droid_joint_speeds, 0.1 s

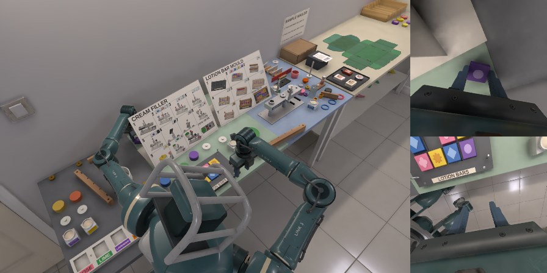R joints 111 11 -92 89 -70 92 7, 419 23 167, 0 0 -100, 94 -33 0, 48. L joints 63 77 -55 57 -99 93 -167, 404 657 21, 0 0 -100, -58 82 0, 43. Torso joints 250. Base. Camera -161 -218 1056, 55 40 -73, 54 -84 -5

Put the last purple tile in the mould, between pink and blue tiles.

[0.00, 0.00, 0.00, 0.00, 0.00, 0.00, 0.00, 0.56, 0.04, 0.00, 0.01, 0.01, -0.02, 0.05, 0.00, 0.69, 0.000, 0.000, 0.000, 0.00]
